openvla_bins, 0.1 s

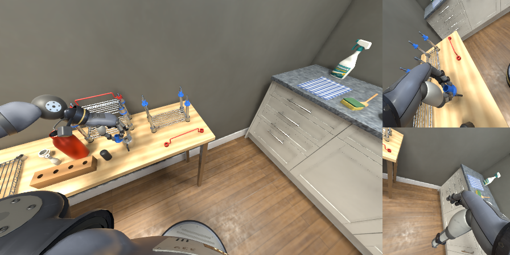R 503 109 246, 0 67 74, 10 -74 67, 96, tips 15 -12 123, 21 106 124, 4 106 125, -13 107 122, -28 104 102. L -319 40 549, 0 68 73, -83 41 -38, 12, tips 15 -32 124, 24 -58 125, 6 -59 125, -10 -43 56, -22 -42 51. Camera 576, 0 -68 -74

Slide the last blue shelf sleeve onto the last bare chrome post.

128 128 128 128 128 128 255 128 128 128 128 128 128 128 128 128 128 128 128 128 128 128 135 113 128 128 125 124 0 128 128 128 128 128 128 128 128 128 128 128 128 128 128 128
